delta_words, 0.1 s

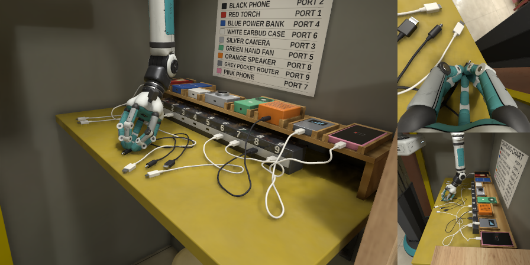R -160 284 664, -25 76 -60, -78 20 59, 8, tips 0 -13 146, 11 -4 145, 8 9 146, -4 10 144, -9 -6 144. Base. Camera 300, 2 34 94, 100 -5 0

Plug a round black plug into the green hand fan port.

R left 1 down 3 near 1 tipaway 0 close 8t500504498i496502498m495496497r499496499l502504499 B500500500
